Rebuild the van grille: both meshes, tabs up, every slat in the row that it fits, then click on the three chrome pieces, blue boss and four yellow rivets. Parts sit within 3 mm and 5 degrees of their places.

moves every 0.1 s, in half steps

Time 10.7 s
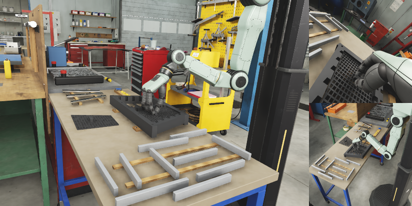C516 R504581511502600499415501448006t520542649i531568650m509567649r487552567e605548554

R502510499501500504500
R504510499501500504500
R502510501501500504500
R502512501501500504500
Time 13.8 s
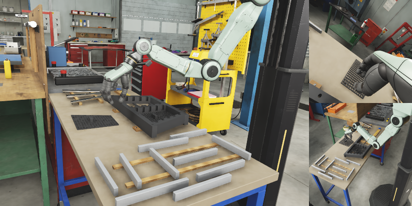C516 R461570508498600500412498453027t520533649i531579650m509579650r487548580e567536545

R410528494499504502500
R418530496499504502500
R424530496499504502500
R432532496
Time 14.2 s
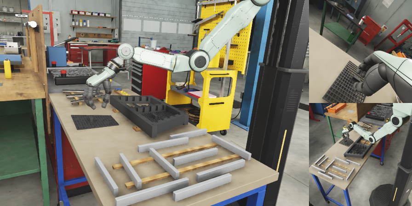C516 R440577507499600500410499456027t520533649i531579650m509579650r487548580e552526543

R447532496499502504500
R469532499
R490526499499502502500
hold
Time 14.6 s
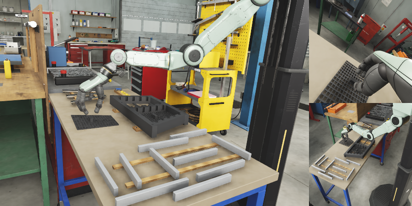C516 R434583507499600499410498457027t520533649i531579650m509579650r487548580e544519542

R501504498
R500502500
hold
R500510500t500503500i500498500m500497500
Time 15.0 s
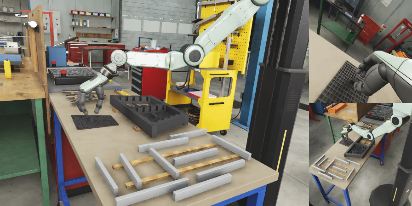C516 R434583507498600499410498457027t520533649i531579650m509579650r487548580e545519542

R501532498t500505500i500496500m500495500
R499544498499500502500i500496500m500495500
R498534499t500504500i500495500m500495500
R500516500t500504500i500495500m500495500
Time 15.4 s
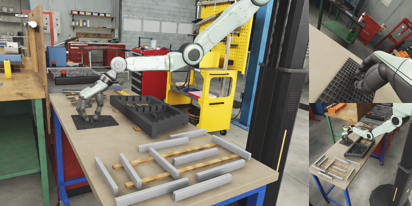C516 R434591506497600499410497457016t520538649i531574650m509573650r487548580e544518542

R500506500t500504500i500495500m500495500
Rt500504500i500495500m500494500
Rt500504500i500495500m500499500
Rt500502500i500499500m499498499
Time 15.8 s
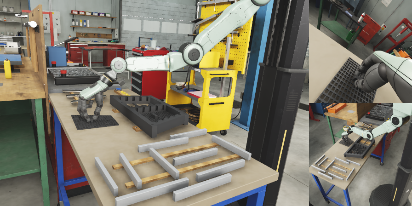C516 R434591506497600499410497457010t520541649i531569650m509570651r487548580e543518542

Rt501512496i499496498m499494497r500500498
Rt502521492i498491496m499489495r500500496
Rt503525490i498488495m499487494
R500498500r500500496
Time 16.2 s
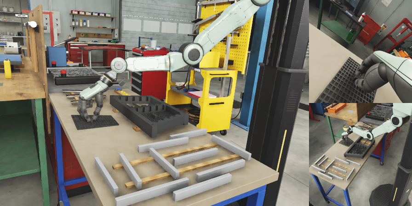C516 R434591506497600499410497457006t520543648i531568650m508569650r487548576e543518542

R500492500m499487494r500500497
R500480500t502524491r500500497
R500462500r500501497
R505444506
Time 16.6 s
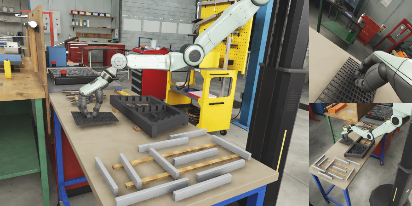C516 R434587506497600499410497457006t520543648i531568649m508568650r487549573e545519542

R514432515r500501497
R527430527500498500500
R542440540r500501497
R553454552501498498500
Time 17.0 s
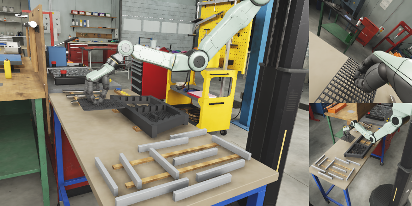C516 R442571513496600499410496456006t520543648i531568649m508568650r487550569e551526545

R563474563
R568490566499496498500r500502499
R571498569
R571500569501498498500
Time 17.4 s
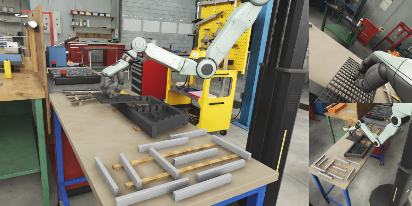C516 R457568528496600498411496454006t520543648i531568649m508568650r487552567e564535552

R571502569
R571504569501498498500
R569506569501496498500
R567508568
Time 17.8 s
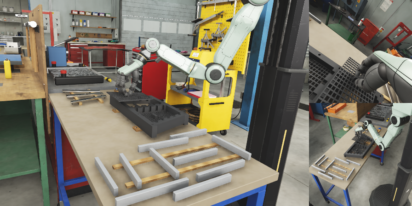C516 R472569543496600498412496453006t520543648i531568649m508568650r487552567e578542558

R559512560501498496500
R549514546
R532516533501498498500
R518518518
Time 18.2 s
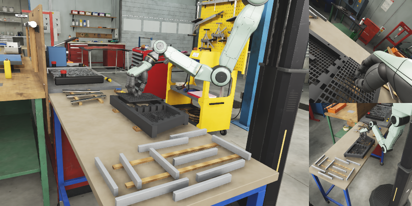C516 R482572552497600498413497452006t520543648i531568649m508568650r487552567e587545560

R506512508
hold
R500500500
hold
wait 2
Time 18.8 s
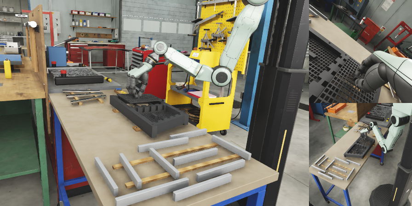C516 R482573553498600499413497452006t520543648i531568649m508568650r487552567e588545560

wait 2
R500500500502500499500
R499502498511500497500
R497504495516500496500
R499506498511500499500
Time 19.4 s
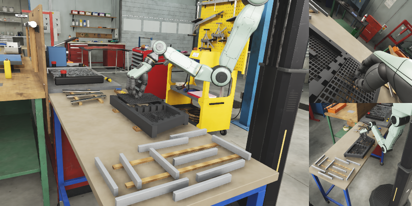C516 R482574553499600506413502452006t520543648i531568649m508568650r487552567e587545559

R501510498
R501512498
R499510498
R499510496
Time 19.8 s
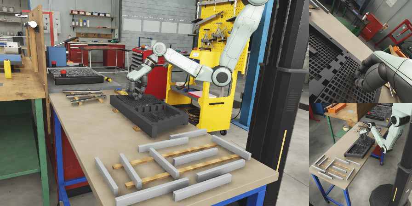C516 R482576552499600507413503451006t520543648i531568649m508568650r487552567e587545559

R499510498
R500510500
R500510500
R500510500
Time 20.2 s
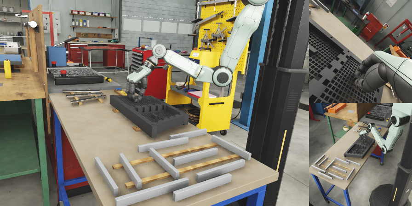C516 R482579552499600507413503452006t520543648i531568649m508568650r487552567e588545559

R500510500
R500510500498500499500
R499510502496500501500
R501510502495500503500
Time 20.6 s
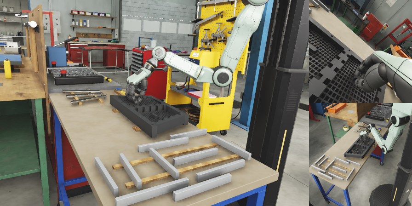C516 R482581552499600506413502451006t520543648i531568649m508568650r487552567e589545559

R501510502496500501500
R501510502496500501500
R499510502496500501500
R502512501496500501500
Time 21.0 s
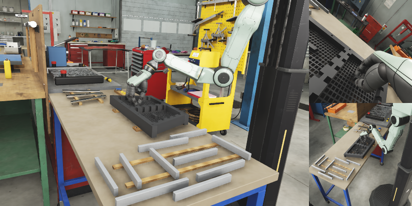C516 R482583552498600502413499451006t520543648i531568649m508568650r487552567e590546560

R501510502495500503500
R501508502
hold
Ri497488496
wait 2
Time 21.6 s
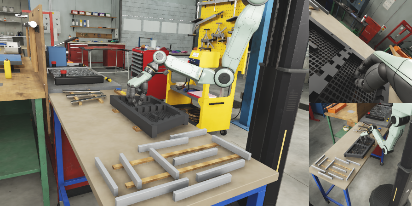C516 R482585552497600500413497451006t520543648i531568650m508568650r487552567e591546560

Rt501512496i499494498m500494497
Rt501500500i501500500m500499500
Rt500499500i501501500m500501500
hold
R500500500t500500499i500501500m500501500
Ri500501500m500501500
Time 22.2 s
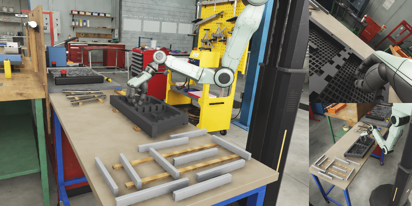C516 R482585552497600500413497451011t520540648i532570650m508570650r487552567e591546560

R500496500t500496500i499505500m500505500r500500501
R500492500t500491500i499509499m500510499r500498505
R500486500t499492501i500508500m500508500r500499506
R500484500t500496500r500499506
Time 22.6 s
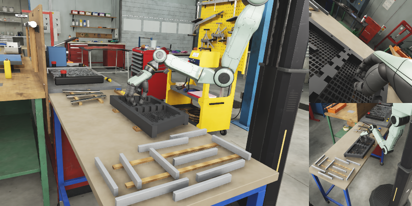C516 R482583552497600500413497451026t520533648i531578649m508578650r487551572e591546560

Rm500501500r500499506
R500496500t500501500r500498505
Rr500498504
Ri499500500
hold
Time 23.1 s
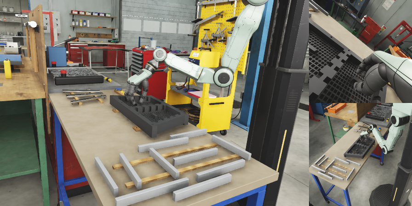C516 R482582552497600500413497451027t520533649i531579650m508579650r487548579e590546560

R500492500r500500501e498490499
R500474500e498474499
R500458500e498462499
R500450500e498458501
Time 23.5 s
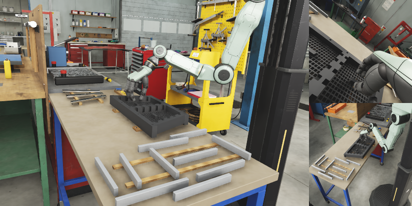C516 R482576552497600500413497451027t520533649i530579650m508579650r487548580e590541560

R500452500e498458501
R500458500e498458499
R500462500e500458500
R500470500e502460501
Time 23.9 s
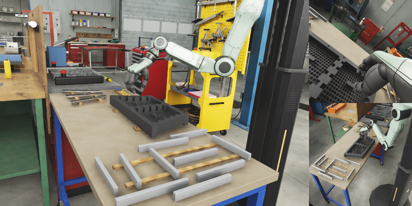C516 R482566553497600500413497451027t520533649i530579650m508579650r487548580e590532560

R500486500e502474501
hold
hold
hold
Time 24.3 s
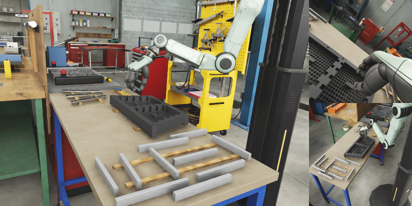C516 R482565553497600500413497451027t520533649i530579650m508579650r487548580e590528560

hold
R507498492500496500500t500501500i500499500m500499500
R515498484500490500500t500503500
R524500476500484500500t501511498i500495499m500495499r500500497
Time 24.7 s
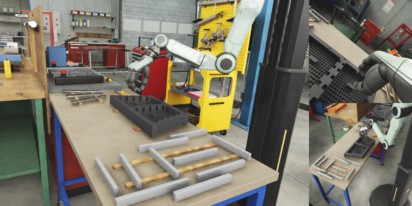C516 R483564551497600500414497448025t520534649i530579650m508579650r487548580e591529560

R531500466500478500500t500503500i500498500m500499500r500500499
R540500456498470499500t500498500i501500500r500500501
R546502451498466499500t499494501r500500502
R549504448500466500500i500501500
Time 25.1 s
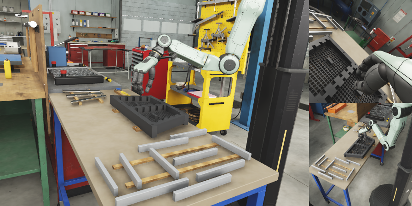C516 R492565541497600499428497431022t520536648i531577650m508577650r487548580e595529558

R547504447498466499500
R547504447498466499500
R549504448498464499500
R549506448499464498500
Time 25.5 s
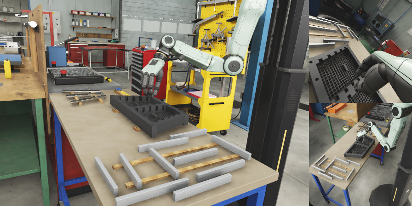C516 R503566530497600498449497414024t519535649i531577650m508577650r487548580e599530557

R547506447499466498500
R547506447498466499500
R549508448498466499500
R549508448499466498500
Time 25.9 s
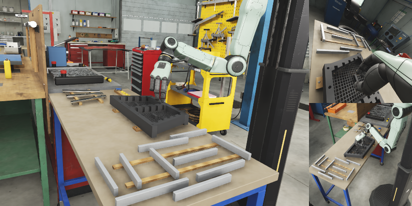C516 R512567519498600497470497405024t519535649i531577650m508577650r487548580e602531555

R547508447499466498500
R547510447498466499500
R549510448498464499500
R549510448499464498500
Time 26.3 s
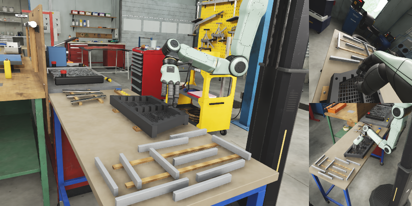C516 R525569506499600496500496400024t519535649i531577650m508577650r487548580e603531554

R547510447499466498500
R547512447498466499500
R547512447498466499500
R547514447499466498500
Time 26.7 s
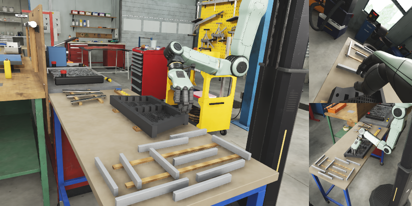C516 R535572494501600496526496404024t519535649i531577650m508577650r487548580e602531552

R547520449499466498500
R540532456498472499500
R532540464498478499500
R522536475498484499500
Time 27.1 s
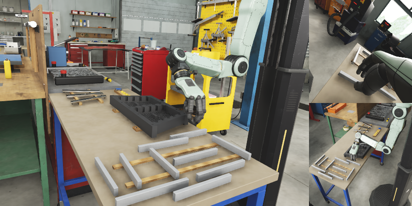C516 R545579484502600496547496412024t519535649i531577650m508577650r487548580e601530549

R515526486498488499500
R508514494
hold
hold
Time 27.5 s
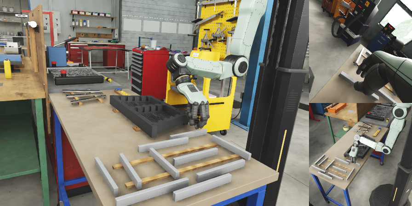C516 R547582482503600496552495415024t519535649i531577650m508577650r487548580e600530548

hold
R498524499t500504500i500497500m500497500
R496546501500502500500t500506500i500496500m500495500
R496538501i500496500
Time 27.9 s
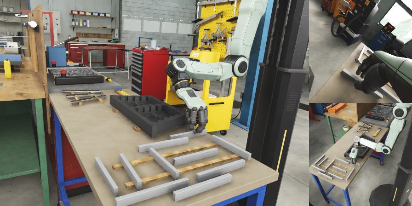C516 R546589482503600496551495414016t519539649i531574650m508574650r487548580e600530548

R498518499t500505500i500496500m500495500
R500506500t500504500i500496500m500495500
R502502501t500504500i500496500m500495500
Rt500499500i500495500m499500500
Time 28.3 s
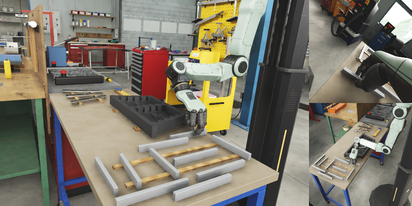C516 R546590482503600495551495414010t519542649i531570650m508570650r487548580e600530548

Rt500502499i500499500m500499499
Rt501509497i499498499m500496498r500500498
R500500500t502517495i499495498m500492497r500500496
R500494500t502520493i499492497m499491496
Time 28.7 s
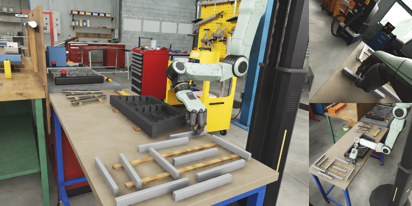C516 R546590482503600496551495414008t520543648i530570650m508570650r487548578e600530548

R500484500m499491496r500500496
R500466500i498491497r500500497
R498446501500502500500m499490496r500500497
R490428514500508500500r500501497
